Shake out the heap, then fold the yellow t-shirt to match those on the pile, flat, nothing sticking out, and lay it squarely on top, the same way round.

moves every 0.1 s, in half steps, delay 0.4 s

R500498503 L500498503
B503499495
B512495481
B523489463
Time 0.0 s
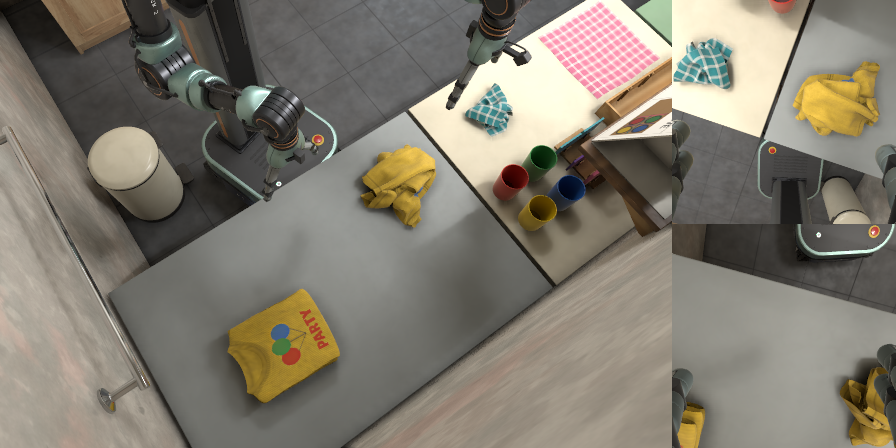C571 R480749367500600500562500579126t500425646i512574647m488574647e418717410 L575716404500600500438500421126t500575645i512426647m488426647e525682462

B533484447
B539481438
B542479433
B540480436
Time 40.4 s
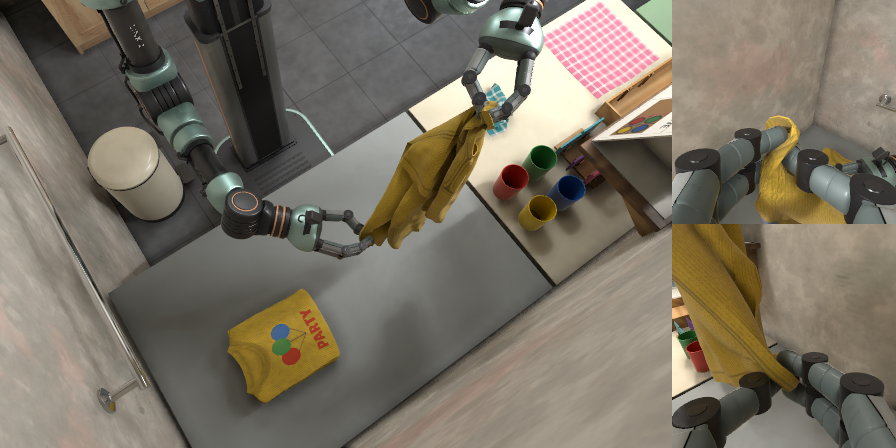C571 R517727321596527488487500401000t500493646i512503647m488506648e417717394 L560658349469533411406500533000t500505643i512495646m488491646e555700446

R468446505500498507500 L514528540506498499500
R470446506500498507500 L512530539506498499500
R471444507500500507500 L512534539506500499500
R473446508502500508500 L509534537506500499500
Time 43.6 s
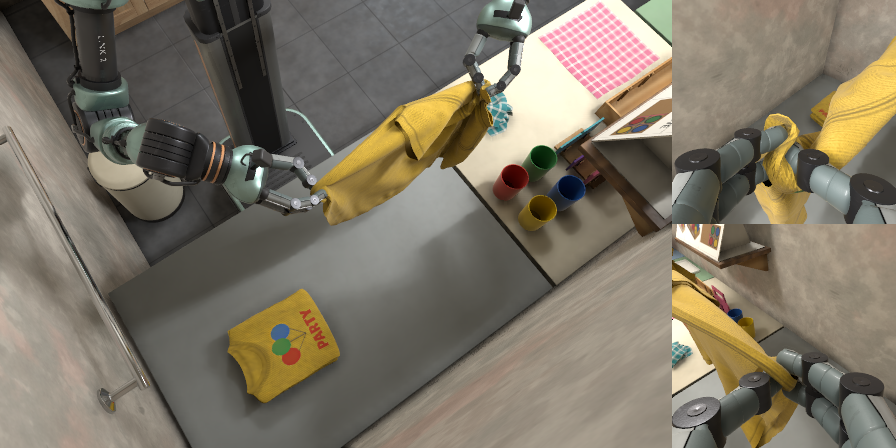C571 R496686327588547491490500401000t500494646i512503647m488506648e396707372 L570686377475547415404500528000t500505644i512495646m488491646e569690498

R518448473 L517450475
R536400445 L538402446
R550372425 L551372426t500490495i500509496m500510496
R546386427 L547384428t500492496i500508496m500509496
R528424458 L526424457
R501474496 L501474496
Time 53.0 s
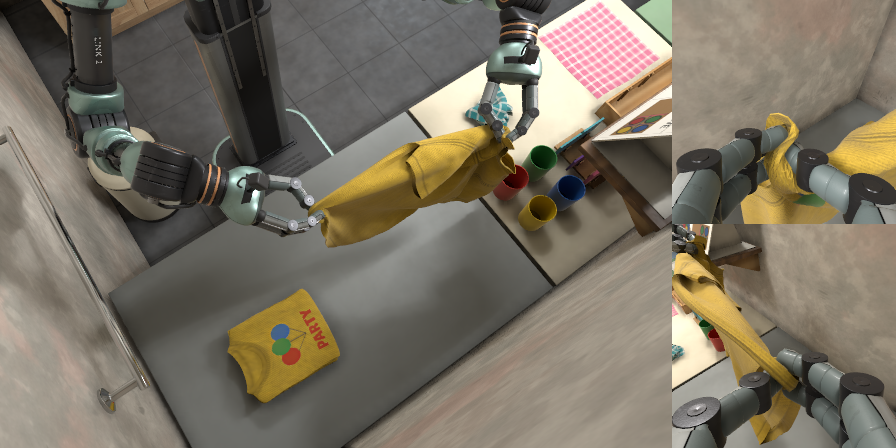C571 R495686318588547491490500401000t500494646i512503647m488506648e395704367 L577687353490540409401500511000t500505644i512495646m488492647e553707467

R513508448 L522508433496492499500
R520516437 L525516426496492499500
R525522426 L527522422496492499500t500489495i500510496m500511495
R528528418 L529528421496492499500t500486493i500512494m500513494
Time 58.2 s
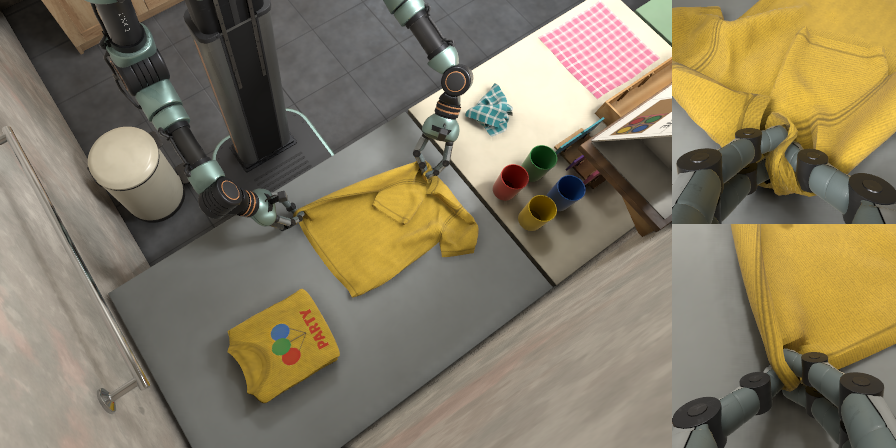C571 R480792358563577513521500402000t500494646i512503647m488506648e403718412 L565792387478570433405500531000t500505644i512495646m488492647e531716481

hold
R500498500
hold
hold
hold
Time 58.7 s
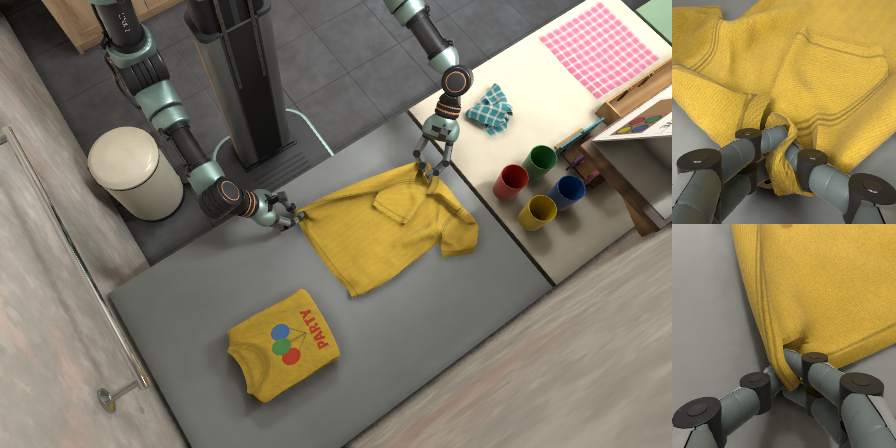C571 R480792358563577513521501402000t500494646i512503647m488506648e403718412 L565792387478571433405499531000t500505644i512495646m488492647e531716481

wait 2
Lm500510496
Lt500497498i500503498m500504498
Lt500513501i500488500m500490500
Lt500525502i500475501m500478500
Lt500528501i500474500m500477500
Lt500519500m500478499
Lm500483499
Lt500502500i500497500m500487499
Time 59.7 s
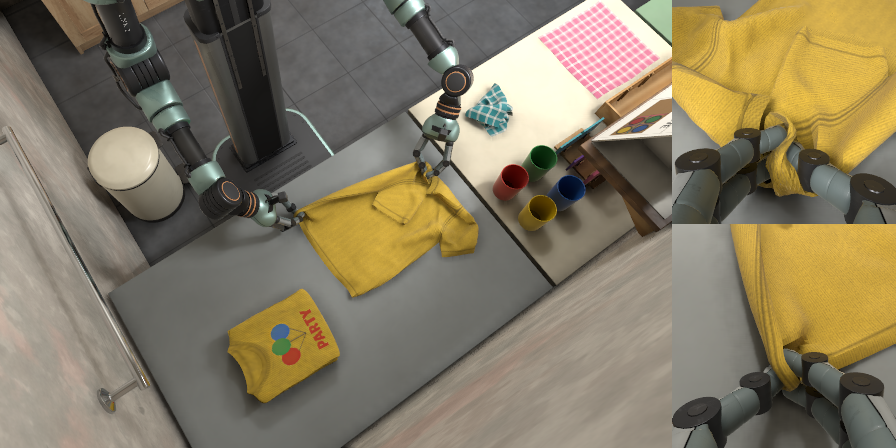C571 R480792357563577514521501402000t500494646i512503647m488506648e403718412 L565792387478571433405499531000t500508644i512493646m488491646e531716481

Lm500497500
Lt500498500i500501500m500502501
Lt500495499i500504499m500507500
Lt500491498i500507499m500509500
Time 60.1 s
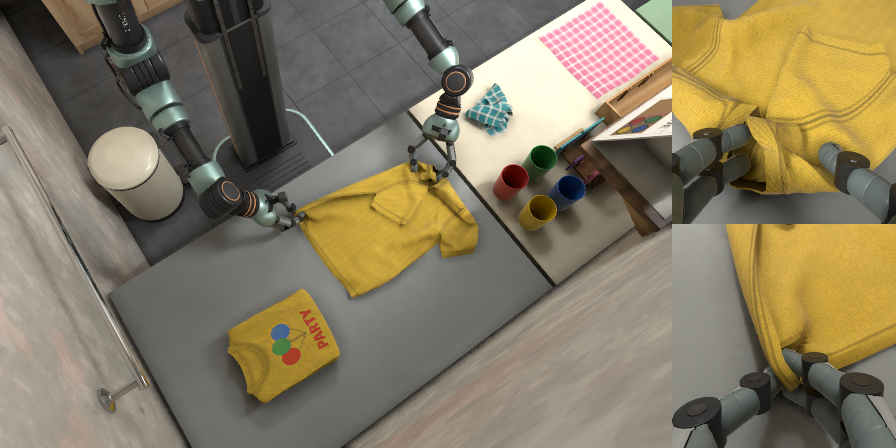C571 R480792357563577514521501402000t500494646i512503647m488506648e403718412 L565792387477571433405499531050t500534645i512468646m488466646e531716481

Lt500502500i500499500m500503500
hold
Lm500499501
hold
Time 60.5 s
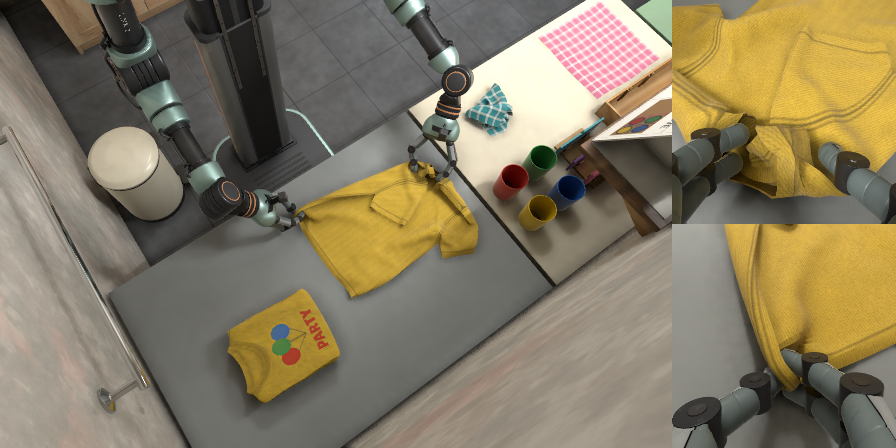C571 R480792357563577514521501402000t500494646i512503647m488506648e403718412 L565792387477571433405499531050t500532645i512468646m488464646e531716481

hold
hold
hold
hold
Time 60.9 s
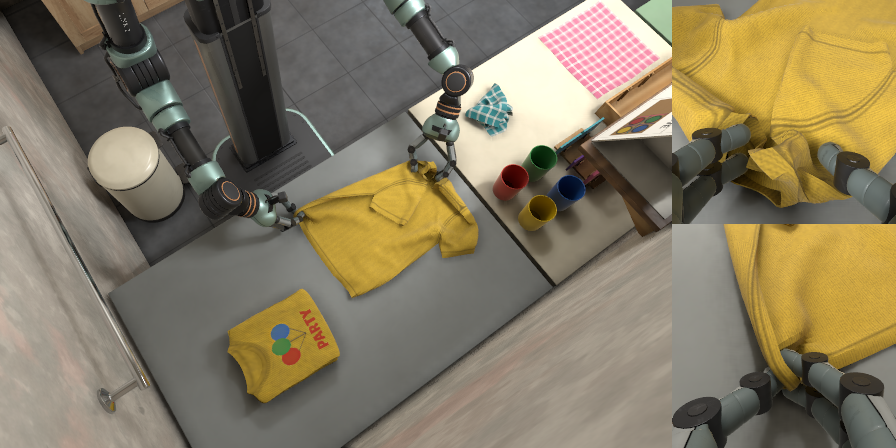C571 R480792357563577514521501402000t500494646i512503647m488506648e403718412 L565792387477571433405499531050t500534645i512468646m488467647e531716481

hold
L502490508
L503478517
L507464529
L508452534
L510450535
L507454526
L502462511505504496500
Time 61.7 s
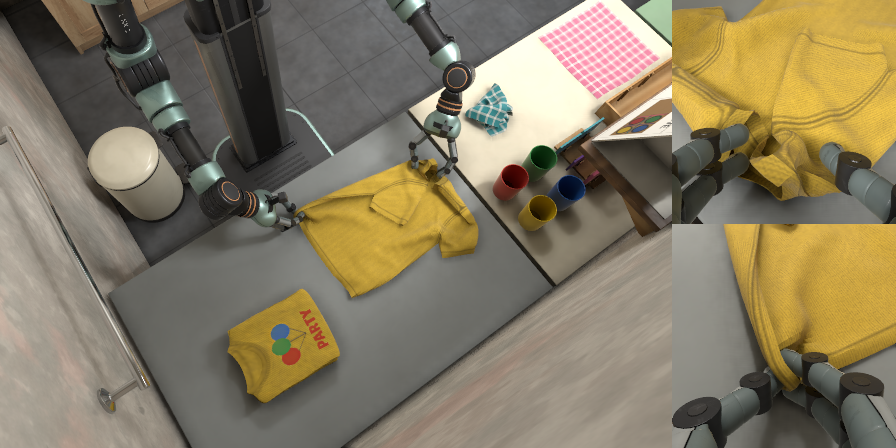C571 R480792357563577514521501402000t500494646i512503647m488506648e403718412 L565790389478571433405499531050t500534645i512468646m488467647e532716484

L498468499513510492500
L495472489518514491500
L491472485520516492500
L488474478520514492500
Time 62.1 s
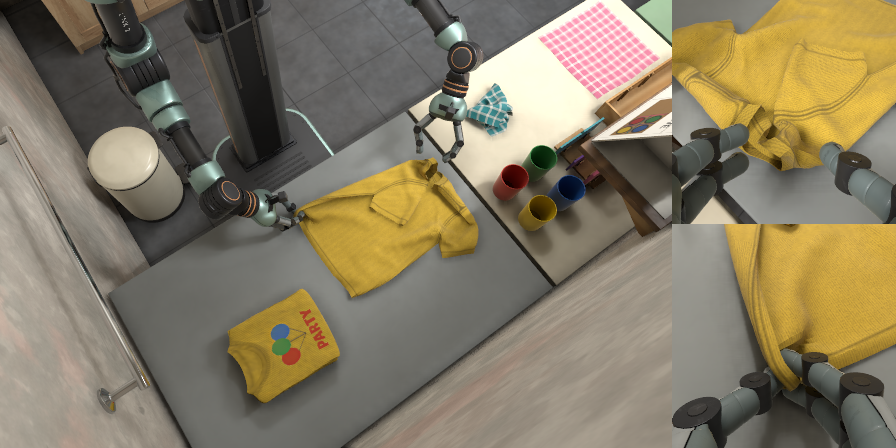C571 R480792358563577514521501402000t500494646i512503647m488506648e403718412 L567780396478571433405500531050t500534645i512468646m488467647e534714493

R499498502 L486476474519514489500
L483478467519514489500
L480480461521514490500
L477482451521514490500
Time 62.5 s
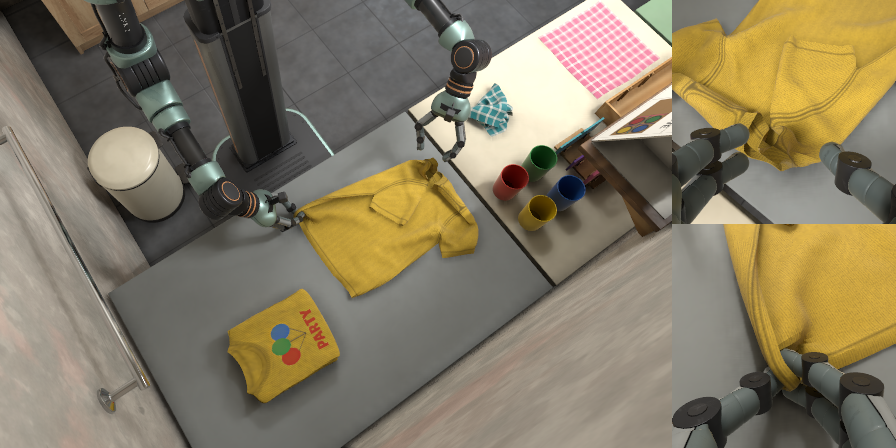C571 R480792357563577514521501402000t500494646i512503647m488506648e403718412 L566775393476580445409501541050t500534645i512468646m488467647e534714491

L473486446521516490500
L470490440518514491500
L469490434518514491500
L476494453514510493500
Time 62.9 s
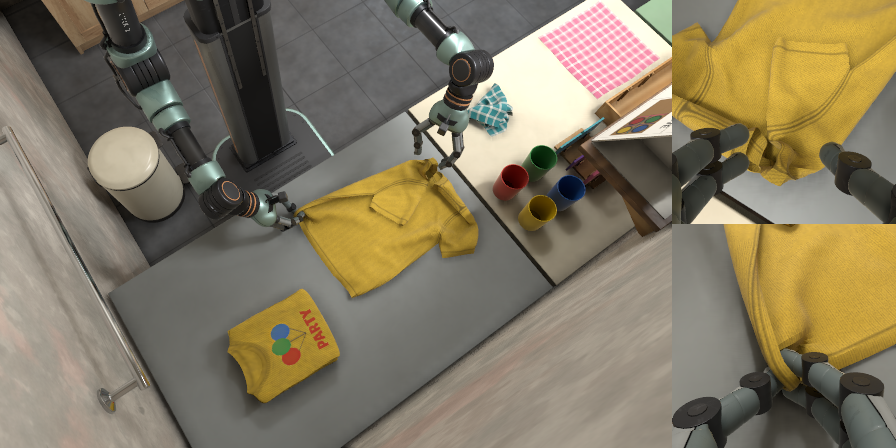C571 R481792357563577513521500402000t500494646i512503647m488506648e403718412 L563771386478589459413501549050t500534645i512467646m488467647e531716478

L488496478
hold
hold
hold
